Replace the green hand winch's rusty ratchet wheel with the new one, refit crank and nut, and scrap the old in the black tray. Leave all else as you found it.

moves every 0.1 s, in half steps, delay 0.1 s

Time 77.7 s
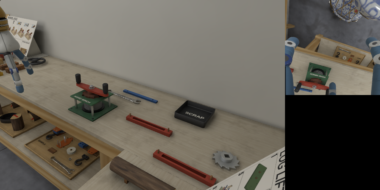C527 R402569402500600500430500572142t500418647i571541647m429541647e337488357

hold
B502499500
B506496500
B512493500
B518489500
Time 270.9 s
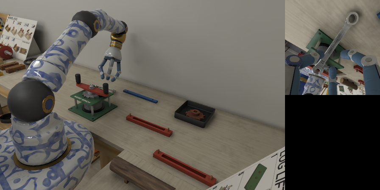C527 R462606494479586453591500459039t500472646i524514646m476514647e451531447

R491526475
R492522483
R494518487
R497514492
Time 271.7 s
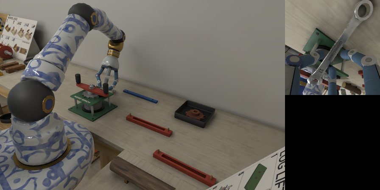C527 R460612488478586454591500458039t500472646i524514646m476514647e450528445

hold
Rt500503500i498498500m503498500
Rt500505500i496498500m504498500
Ri496498500m504498500
Rt500505500i496498500m504498500
Rt500505500i496498500m504497500
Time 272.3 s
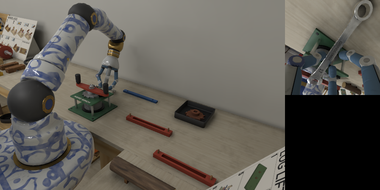C527 R460612488478586454591500458030t500477646i520512646m480512647e450528445

Rt500505500i496497500m504497500
Rt500505500i496497500m504497500
Rt500499500i496497500m505497500
Ri496497500m505497500
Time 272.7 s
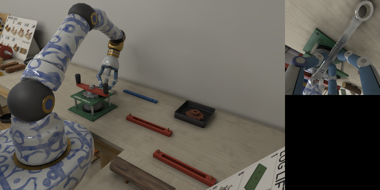C527 R460612488478586454591500458022t500481647i516510647m484510647e450528445

Ri495497500m505497500
Ri495497500m505497500
Ri495497500m505496500
Ri495497499m506496499
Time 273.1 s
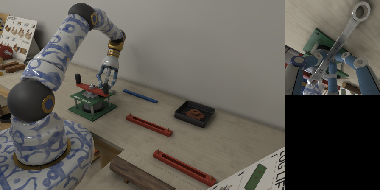C527 R460612488478586454591500458016t500478647i511507647m489507648e450528445

Ri495496499m506496499
Ri495496500m506496499
Ri496497500
Rt500503499i498499499m503497498
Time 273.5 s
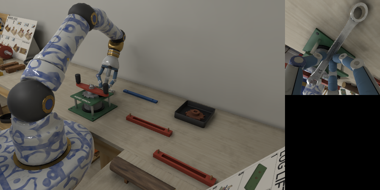C527 R460612488478586454591500458009t500478647i507504648m493504648e450528445

Rt500507497i493496495m508495494
hold
Rt500507497i492495495m508495495
R500500500t500506498i492495495m509494495
R500498500t500506498i491495494m510494494
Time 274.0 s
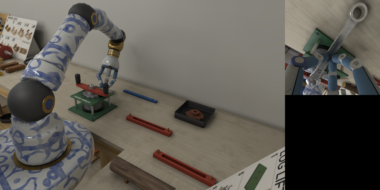C527 R460612488478586454591500458005t500482645i506504646m494504647e450528445

Rt500507498i490494493m511493493
R500498500t500508497i489494493m512493492
Ri488493492m513492491
R500498502t500510496i487493492m514492491
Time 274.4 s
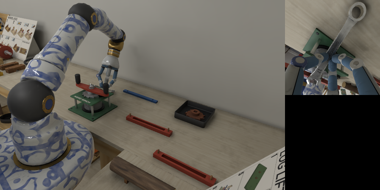C527 R460612488478586454591500458005t500482646i506503646m495503646e450528445

R500496502
hold
R502494502
R502490504
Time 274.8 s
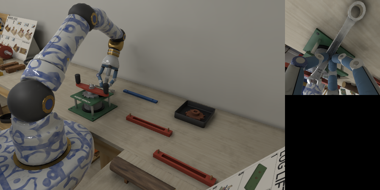C527 R460611489478586454591500458005t500482646i507503646m495503646e450528446

R502488504
hold
R500496502
hold
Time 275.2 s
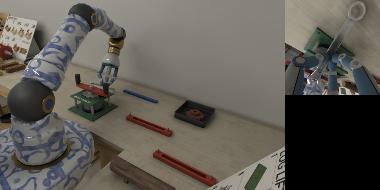C527 R460610489478586454591500458005t500482646i507503646m495503646e450528446

hold
R502500504504500500500
R505498511506500499500
R511498523512502501500
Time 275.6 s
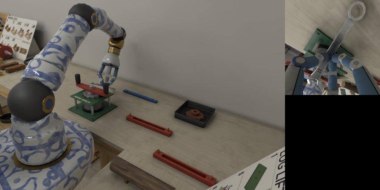C527 R461610491479587456591501458005t500482646i507503646m495503646e450528446

R514498533516504502500
R517498538520504502500
R515500543522504499500
R515504545526502495500
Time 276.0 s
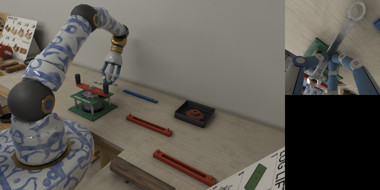C527 R464610499477592468590507456005t500482646i507503646m495503646e452529445

R513508543527502491500
R511512543527502491500
R509516541527500489500
R508524535527500489500
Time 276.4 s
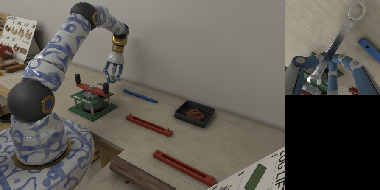C527 R467613508483598486590509457005t500482646i507503646m495503646e452527444

R505528528525500491500
R505534522521500492500
R504538518517500492500
R501536512511500495500
